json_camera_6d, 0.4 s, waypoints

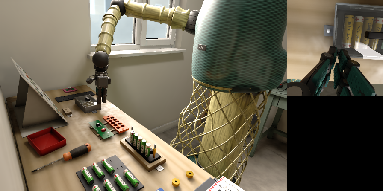R -240 25 1032, -7 93 37, -44 -36 82, 7. Base. Camera 484, 6 -92 -38
{"arm": {"position": [-0.240, 0.025, 1.032], "rotation": [-0.896, 0.102, -0.433, -0.439, -0.365, 0.821], "gripper": 0.007}, "base": [0.000, 0.000, 0.000]}

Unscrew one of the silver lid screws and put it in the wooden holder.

{"arm": {"position": [-0.249, 0.021, 1.038], "rotation": [-0.350, 0.327, -0.878, -0.934, -0.196, 0.299], "gripper": 0.000}, "base": [0.000, 0.000, 0.000]}
